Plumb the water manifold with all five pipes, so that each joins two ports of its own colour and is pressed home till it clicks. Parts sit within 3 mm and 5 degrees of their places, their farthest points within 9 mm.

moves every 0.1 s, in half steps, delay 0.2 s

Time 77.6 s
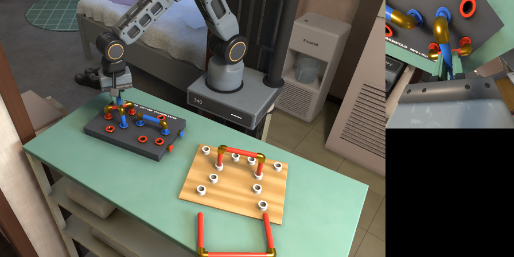C542 R442668473499600500406499466014e505579514

hold
hold
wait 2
R502484501
R503466500
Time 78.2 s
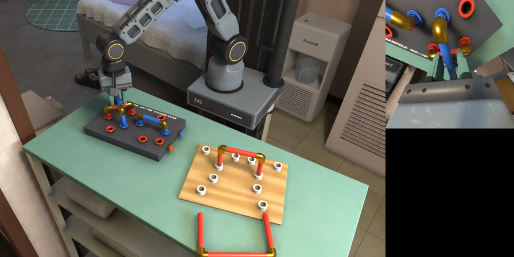C542 R442668473499600499406498467030e506579514

R515456491500496500500
R532458480501490498500
R559474466501484498500
R581488453500478500508
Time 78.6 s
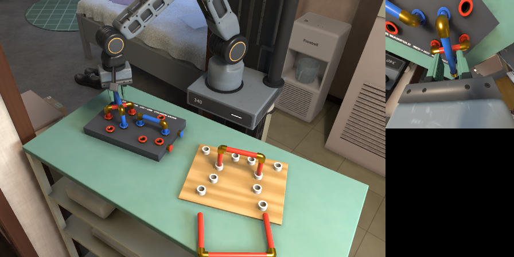C542 R443662472499600499406498466030e508578515

R594496446500474500500
R597498443500474500500
R598498444500474500500
R598498444500474500500
